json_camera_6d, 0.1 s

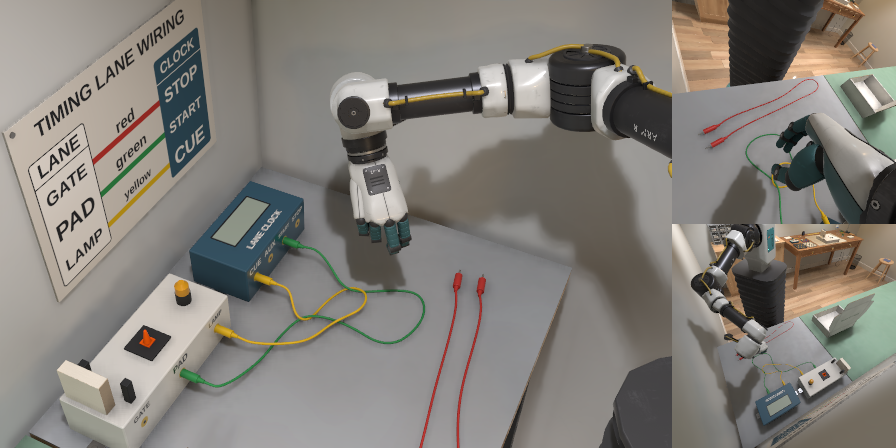R 87 13 1304, 10 57 81, 23 78 -58, 24, tips 15 27 124, 24 66 125, 7 67 125, -10 40 66, -21 39 59. Base. Camera 1052, 1 -73 -68
{"arm": {"position": [0.087, 0.013, 1.304], "rotation": [0.969, -0.243, 0.050, 0.226, 0.781, -0.582], "gripper": 0.024, "thumb": [0.015, 0.027, 0.124], "index": [0.024, 0.066, 0.125], "middle": [0.007, 0.067, 0.125], "ring": [-0.010, 0.040, 0.066], "little": [-0.021, 0.039, 0.059]}, "base": [0.000, 0.000, 0.000]}

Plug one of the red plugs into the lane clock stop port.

{"arm": {"position": [0.131, 0.024, 1.324], "rotation": [0.845, -0.460, 0.274, 0.531, 0.658, -0.533], "gripper": 0.024, "thumb": [0.015, 0.027, 0.124], "index": [0.024, 0.067, 0.125], "middle": [0.007, 0.068, 0.125], "ring": [-0.010, 0.040, 0.066], "little": [-0.021, 0.039, 0.059]}, "base": [0.000, 0.000, 0.000]}
